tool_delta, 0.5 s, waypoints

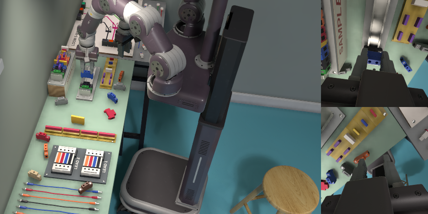R -40 1255 1554, 0 100 0, 59 0 81, 37. L -199 1267 1420, 0 100 0, 100 0 -7, 29. Base. Camera 1378, 8 72 69, 99 -11 0

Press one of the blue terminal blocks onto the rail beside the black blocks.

R500500500 L499500533500500500471 B500500500
